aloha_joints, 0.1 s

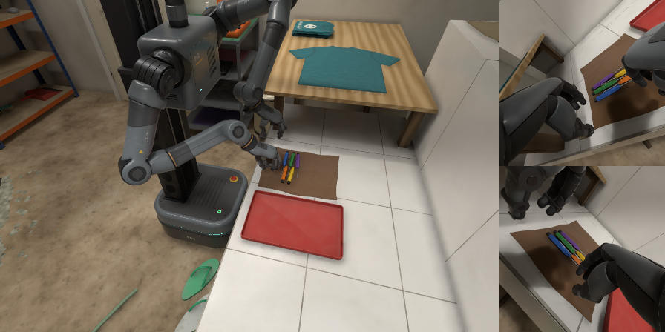R joints -16 35 -43 134 -12 -64 38, 389 -113 44, 9 0 -100, 96 26 9, 19, tips 17 29 124, 25 65 125, 6 64 125, -13 40 67. L joints 116 23 -117 121 -115 69 -43, 373 27 98, -1 10 -99, -98 -20 -1, 42, tips 17 -18 124, 26 -76 125, 6 -76 124, -13 -40 67. Torso joints 465. Base. Camera 539 -857 770, -21 69 -69, 96 27 -2
[2.032, 0.409, -2.050, 2.113, -2.007, 1.209, -0.747, 0.43, 0.017, -0.018, 0.124, 0.026, -0.076, 0.125, 0.006, -0.076, 0.124, -0.013, -0.040, 0.067, -0.286, 0.607, -0.742, 2.344, -0.211, -1.114, 0.662, 0.20, 0.017, 0.029, 0.124, 0.025, 0.065, 0.125, 0.006, 0.064, 0.125, -0.013, 0.040, 0.067, 0.465, 0.000, 0.000, 0.000]

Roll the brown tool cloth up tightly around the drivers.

[1.940, 0.307, -2.084, 2.026, -2.076, 1.212, -0.691, 0.44, 0.017, -0.018, 0.124, 0.026, -0.076, 0.125, 0.006, -0.077, 0.124, -0.013, -0.040, 0.067, -0.300, 0.706, -0.668, 2.401, -0.024, -1.128, 0.584, 0.20, 0.017, 0.029, 0.124, 0.025, 0.065, 0.125, 0.006, 0.065, 0.125, -0.013, 0.041, 0.066, 0.466, 0.000, 0.000, 0.000]
